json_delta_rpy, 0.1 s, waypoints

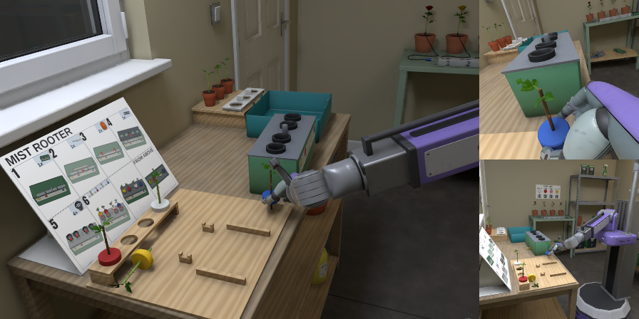R 645 128 53, 73 -16 -66, -21 -98 0, 21, tips 15 18 122, 15 74 123, 6 33 79, -9 29 71, -16 30 62. Camera 338 1007 616, 37 -82 -44, -92 -39 -5

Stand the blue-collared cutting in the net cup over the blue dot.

{"arm": {"position": {"x": 0.2, "y": -0.1, "z": 0.6}, "rotation": {"roll": 0.0, "pitch": -0.1, "yaw": -0.2}, "grip": 0.06, "thumb": {"thumb_x": 0.9, "thumb_y": 12.6, "thumb_z": -2.3}, "index": {"index_x": 1.4, "index_y": -12.6, "index_z": -1.4}, "middle": {"middle_x": 0.0, "middle_y": -0.8, "middle_z": -2.8}, "ring": {"ring_x": 0.0, "ring_y": -0.7, "ring_z": -3.0}, "little": {"little_x": 0.6, "little_y": -0.4, "little_z": -1.4}}}
